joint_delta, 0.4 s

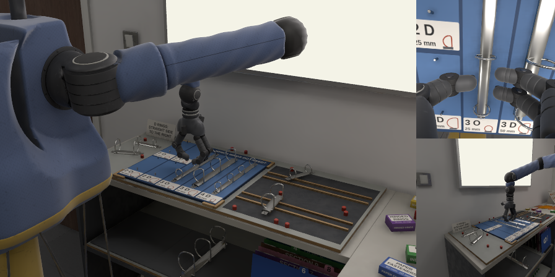R joints 99 31 -113 117 -70 -2 -96, 639 -101 842, 1 0 -100, 1 -100 0, 24, tips 0 -24 159, 15 22 160, -15 22 160. Torso joints 684. Base. Camera -735 -1113 1599, 77 52 -36, 56 -83 -1

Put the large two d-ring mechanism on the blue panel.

R507501505503494510503499t500500500i500500500m500499500 B500500500
